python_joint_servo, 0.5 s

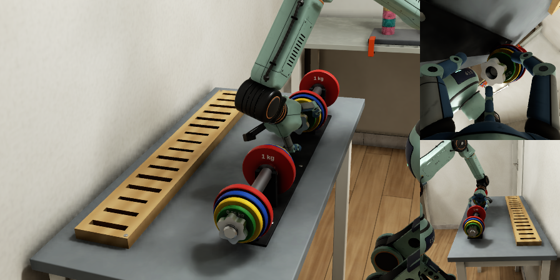R joints -45 42 98 -34 87 152, 309 170 77, -11 -82 -56, 16 -57 81, 89, tips 0 -55 147, 46 23 147, -46 24 148. Torso joints 245. Base. Camera 0 1406 635, 36 -83 -42, -93 -37 -6
arm.servo_j([-0.790, 0.740, 1.708, -0.600, 1.519, 2.645])
arm.gripper.move(0.089)
arm.move_thumb(0.000, -0.055, 0.147)
arm.move_index(0.046, 0.023, 0.147)
arm.move_middle(-0.046, 0.024, 0.148)
torso.move(0.245)
base.move(0.000, 0.000, 0.000)

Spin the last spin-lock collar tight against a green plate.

arm.servo_j([-0.803, 0.732, 1.700, -0.604, 1.553, 2.642])
arm.gripper.move(0.106)
arm.move_thumb(0.000, -0.061, 0.147)
arm.move_index(0.053, 0.031, 0.146)
arm.move_middle(-0.053, 0.031, 0.146)
